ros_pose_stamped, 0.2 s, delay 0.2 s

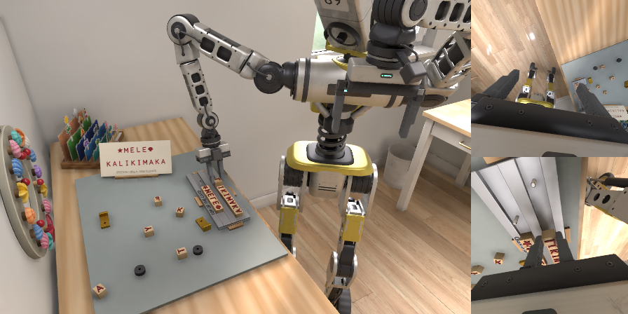R 95 -384 60, 25 18 -95, -58 82 0, 25. L 443 -14 475, 0 0 -100, 0 -100 0, 110. Base. Camera 1026 -171 766, -83 -13 -54, -16 99 0
right_pose: {position: {x: 0.0948, y: -0.3839, z: 0.0599}, orientation: {x: -0.299, y: 0.941, z: 0.047, w: 0.149}}
right_gripper: {position: 0.0250}
left_pose: {position: {x: 0.4426, y: -0.0139, z: 0.4750}, orientation: {x: 1.000, y: 0.000, z: 0.001, w: 0.000}}
left_gripper: {position: 0.1100}
base: {forward: 0.0000, left: 0.0000, turn_left: 0.000}

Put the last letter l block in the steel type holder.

right_pose: {position: {x: 0.0945, y: -0.3830, z: 0.0564}, orientation: {x: -0.298, y: 0.942, z: 0.047, w: 0.148}}
right_gripper: {position: 0.0010}
left_pose: {position: {x: 0.4422, y: -0.0136, z: 0.4752}, orientation: {x: 1.000, y: 0.000, z: 0.001, w: 0.000}}
